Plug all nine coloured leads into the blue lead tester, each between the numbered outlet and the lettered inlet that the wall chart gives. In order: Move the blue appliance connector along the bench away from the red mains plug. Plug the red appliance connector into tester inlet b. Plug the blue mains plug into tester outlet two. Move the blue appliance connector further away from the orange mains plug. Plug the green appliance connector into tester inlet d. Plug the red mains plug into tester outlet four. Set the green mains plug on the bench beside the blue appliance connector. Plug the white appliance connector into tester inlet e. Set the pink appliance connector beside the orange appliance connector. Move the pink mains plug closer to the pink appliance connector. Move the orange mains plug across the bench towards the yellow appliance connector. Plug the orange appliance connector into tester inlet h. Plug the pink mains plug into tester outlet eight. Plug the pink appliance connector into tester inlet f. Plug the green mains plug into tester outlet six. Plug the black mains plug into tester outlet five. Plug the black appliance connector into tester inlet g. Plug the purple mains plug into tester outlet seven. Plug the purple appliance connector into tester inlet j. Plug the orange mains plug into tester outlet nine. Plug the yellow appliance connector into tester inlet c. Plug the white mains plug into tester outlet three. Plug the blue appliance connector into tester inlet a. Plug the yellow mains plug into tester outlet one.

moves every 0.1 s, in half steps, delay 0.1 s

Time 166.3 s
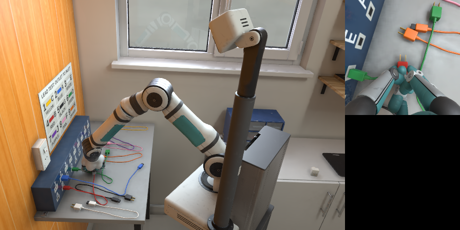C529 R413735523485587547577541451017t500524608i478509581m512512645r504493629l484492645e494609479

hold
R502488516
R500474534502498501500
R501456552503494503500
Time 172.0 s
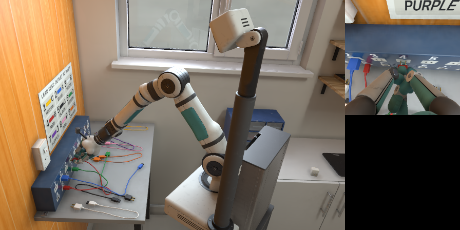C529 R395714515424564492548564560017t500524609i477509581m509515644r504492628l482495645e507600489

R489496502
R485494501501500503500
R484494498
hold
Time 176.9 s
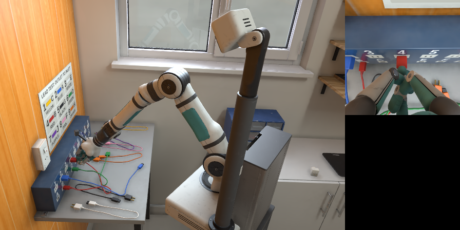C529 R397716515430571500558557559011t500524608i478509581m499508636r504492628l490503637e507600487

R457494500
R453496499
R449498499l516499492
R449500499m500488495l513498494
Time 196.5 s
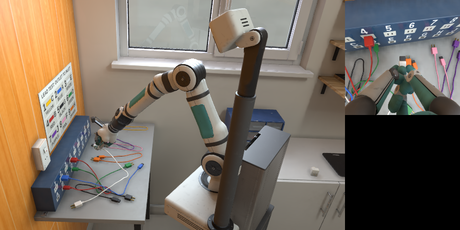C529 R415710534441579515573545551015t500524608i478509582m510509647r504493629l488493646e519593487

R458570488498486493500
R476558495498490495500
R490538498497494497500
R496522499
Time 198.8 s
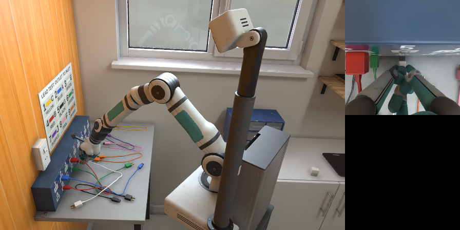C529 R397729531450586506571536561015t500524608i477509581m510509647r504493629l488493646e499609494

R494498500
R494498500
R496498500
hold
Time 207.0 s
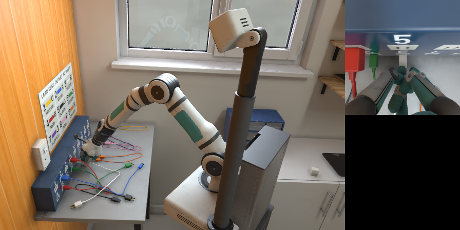C529 R398732531446584500568544559022t500524609i477509581m515520646r504492629l477493646e499610496

hold
R514478503
R525456508
R531430520
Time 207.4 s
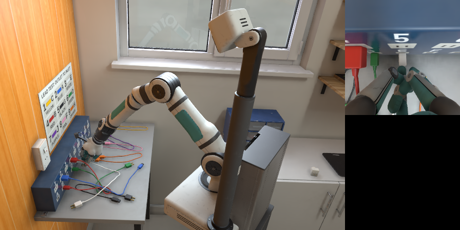C529 R399729531446584500568544559022t500523610i477509581m514520646r504492628l477493646e500609496

R533412536
R535408554501498498500
R537416566
R542436581499500497500
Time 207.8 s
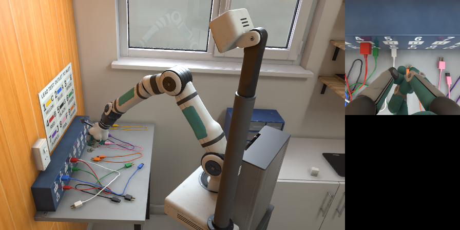C529 R406710541446584500568543560022t500524608i478509581m514520646r504492629l477493646e510601495

R547458593499500497500
R549480601
R551498601501498498500
R552516599501498496500
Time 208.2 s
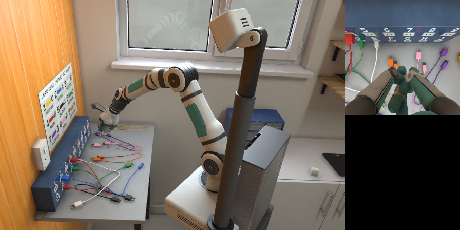C529 R417703561448585499568543559022t500524610i477509581m514520646r504492628l477493646e516600501

R549532594
R536554578
R524572559501500498500
R509570531
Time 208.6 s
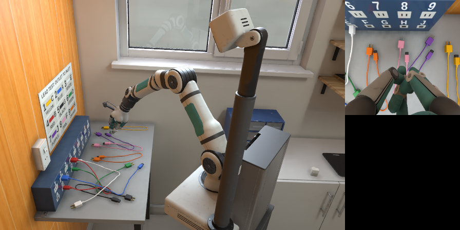C529 R426713580449586499568541560022t500524608i478509581m514520646r504492629l477493646e516606512

R499552508
R498524499
R501506498
hold
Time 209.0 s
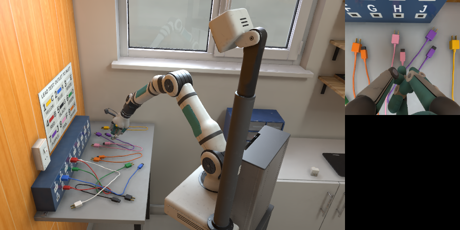C529 R426723583450587499569541560022t500524609i477509581m514520646r504492628l477493646e513613518

hold
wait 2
R501498496
hold
hold
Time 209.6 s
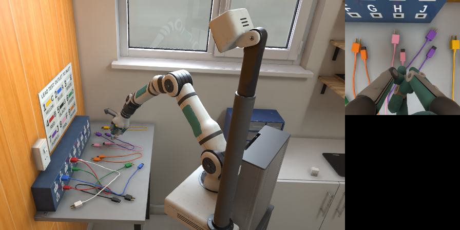C529 R426723582450587499569540560022t500524608i478509581m514520646r504492629l477493646e513613518

hold
R491508501
R481520504
R475534503
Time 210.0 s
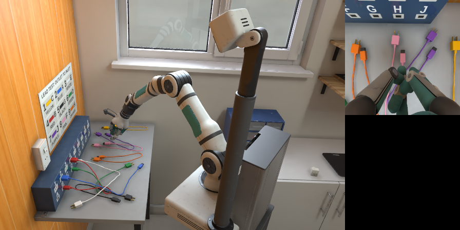C529 R424724583450586499569540560022t500524610i477509581m514520646r504492628l477493646e512614518

R473540503
R478538500
R487532501
R494522500
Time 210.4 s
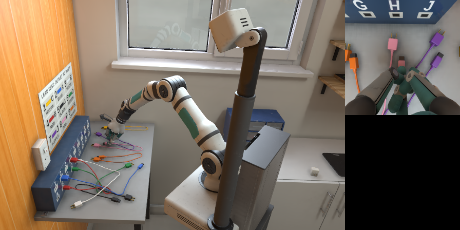C529 R419733583450587499569540560022t500524608i478509581m514520646r504492629l477493646e507621521

R496514499
R499504497
R501500496498500499500
hold
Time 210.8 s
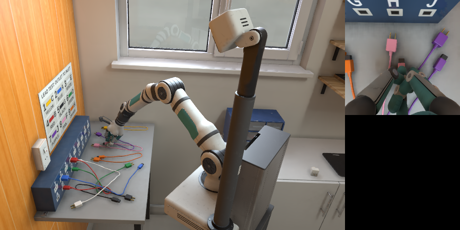C529 R418736583450587499569540560022t500524609i477509581m514520646r504492628l477493646e506623522

R503498499
R503498499
Rm499500501
Rm498498501l508502500
Rm493491500
Rl506502500
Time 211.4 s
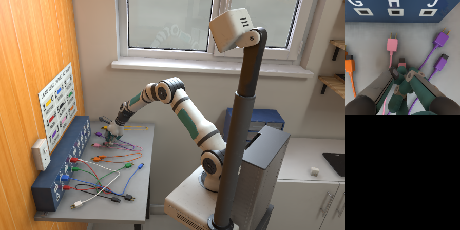C529 R418736583450587499569541560021t500524608i478509581m514518647r504492629l480493647e506623522

Rm493492500
Rm498497499
Rl502501499
Rm501502498l503502499
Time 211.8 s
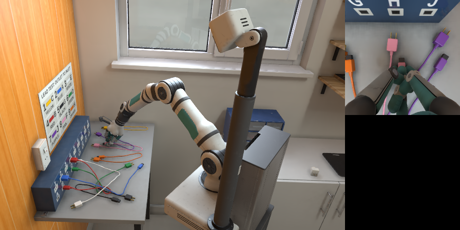C529 R418736583450587498569541560015t500524610i477509581m508511648r504492628l483494647e506623522

Rm503504498l504503498
Rm503505499l505504498
Rm502504499
Rm500501500
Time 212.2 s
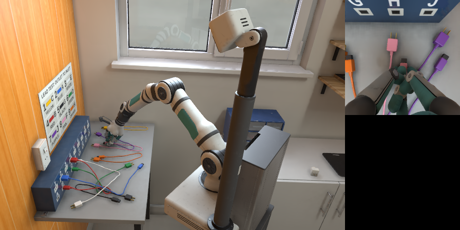C529 R418736583450587498569541560019t500524608i478509581m512516646r504493629l487497646e506623522

Rm497497501l500499501
Rm493492500l497496502
Rm494491500l511501496
Rm487482487l521506486
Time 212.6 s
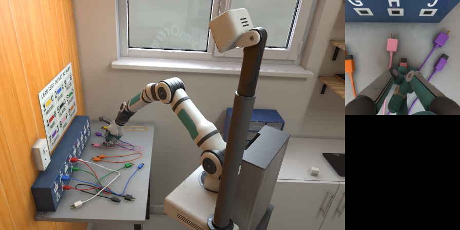C529 R418736583450587498569541560017t500524609i477509581m510514647r504492629l486495647e506623522

Rl520508486
Rm486485486l515510488
Rl513512490
Rl512512490
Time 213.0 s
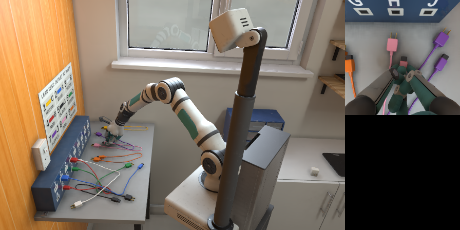C529 R418736583450587498569541560016t500524608i478509582m511510646r504493629l491492645e506623522

hold
hold
hold
hold
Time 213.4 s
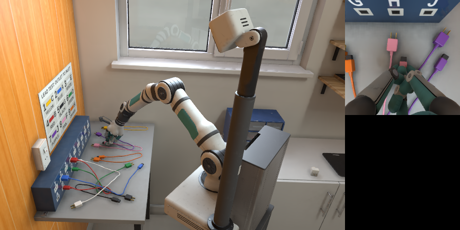C529 R418736583450587498569541560016t500524609i477509581m511510646r504493629l490493645e506623522

R507480498
R512464492502498501500
R518460464507488503500
R522466433513478505500
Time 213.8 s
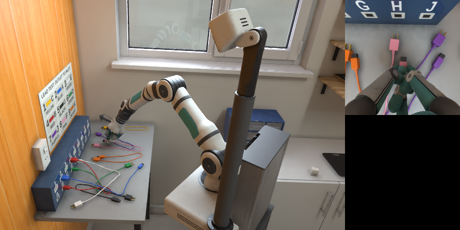C529 R419731581450586499568540562015t500524608i478509582m511510646r504493629l490493645e507620520

R522480416517472507500
R519496417517470507500
R514514437511478504500
R510526463506488502500
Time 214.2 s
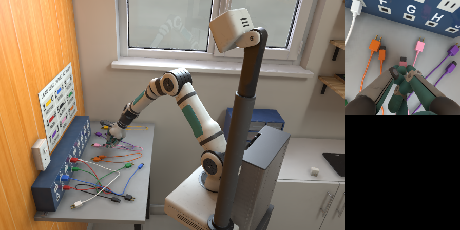C529 R423728564446584499552534578016t500524609i477509581m511510646r504492629l490493645e511609511

R507526483501494503500
R504522495
R503514499
R501510498
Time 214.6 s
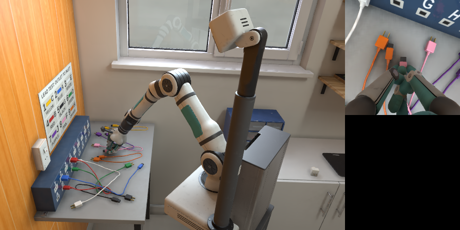C529 R424734561445584498548534581015t500524608i477509582m511510646r504493629l490493645e510609511

hold
R502500501
hold
hold
Rm499501497l498501498
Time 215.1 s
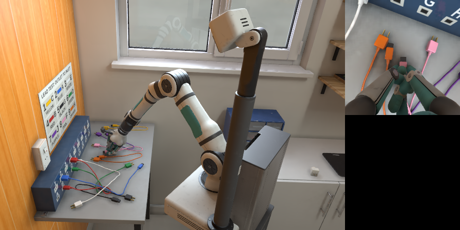C529 R424735561445584498548534581015t500524608i478509582m511510646r504493629l490493645e510610512

Rm506509500l490497500
Rm506509500l490496500
Rm507509500l490496500
Rm503506501l490498501
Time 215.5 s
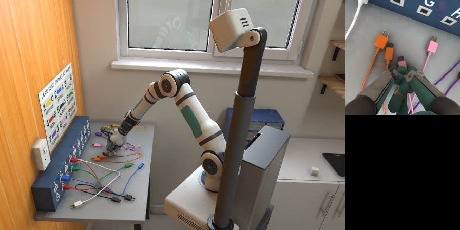C529 R424735561445584498548534581020t500524609i477509581m515516645r504493629l482491645e510610512

Rm500503501l494500502
Rm498501501l498502502
hold
Rl501503501
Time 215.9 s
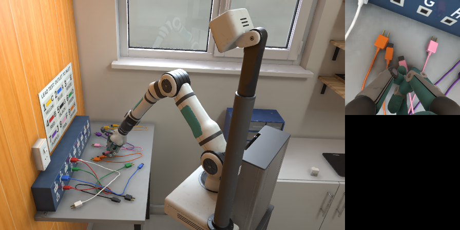C529 R424735561445584498548534581024t500523610i478509581m516522646r504492628l475491646e510610512

Rl500503500
Rl500504501
Rl498503501
R504496500
R506484500l496501500
R507468503l495499500
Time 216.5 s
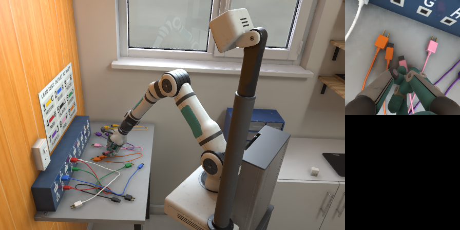C529 R424734561445584498548534581023t500524609i477509581m516521646r504492628l475494647e510610512

R502444511497510501500l499498499
R492428525493522502500l501498500
R475430542488532504500l502499500
R461446556483538504500
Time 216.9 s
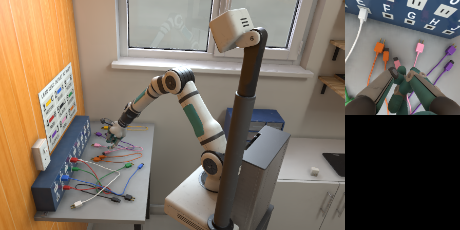C529 R423722565444583501557537574023t500524609i478509581m516521646r504492628l473492647e513605509

R458480552485536505500
R466512538487532506500
R478528517492520503500
R490530505499508504500
